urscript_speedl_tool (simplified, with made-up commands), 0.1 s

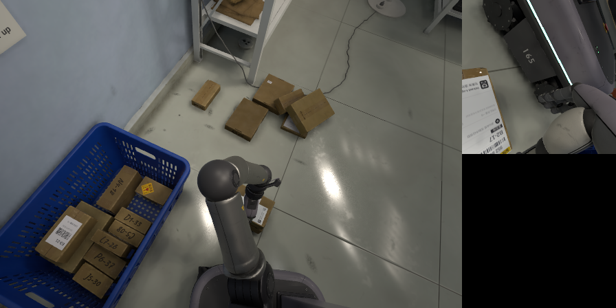R 147 903 215, -15 98 14, -7 13 -99, 81, tips 12 -10 103, 18 89 104, 3 90 105, -10 90 102. Base. Camera 1104, 9 89 45, 100 -10 0

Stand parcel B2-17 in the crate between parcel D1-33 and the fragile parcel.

speedl(in_tool([0.056, -0.009, -0.007, 0.33, 0.32, 0.50]), a=5)
rq_move(0)
set_thumb([0.000, 0.000, 0.000])
set_index([0.000, 0.000, 0.000])
set_middle([0.000, 0.000, 0.000])
set_ring([0.000, 0.000, 0.000])
set_base([0.000, 0.000, 0.00])
